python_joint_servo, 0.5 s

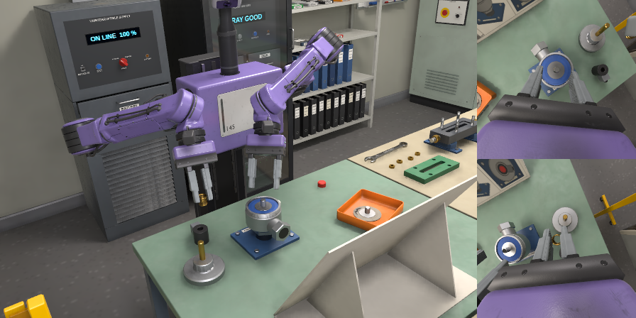R joints 106 80 94 122 44 109 20, 494 -355 177, 46 -13 -88, -26 -97 0, 19. L joints 128 -5 65 82 100 53 23, 503 -189 154, 38 -37 -85, -71 -71 0, 52. Torso joints 676. Camera 1247 -690 666, -78 45 -44, 53 85 -7
right.servo_j([1.847, 1.399, 1.648, 2.124, 0.766, 1.900, 0.352])
right.gripper.move(0.019)
left.servo_j([2.239, -0.093, 1.138, 1.429, 1.753, 0.933, 0.398])
left.gripper.move(0.052)
torso.move(0.676)

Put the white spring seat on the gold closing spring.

right.servo_j([1.740, 1.102, 1.724, 2.098, 0.813, 1.807, 0.373])
right.gripper.move(0.000)
left.servo_j([2.435, 0.159, 1.068, 1.983, 1.613, 0.758, 0.772])
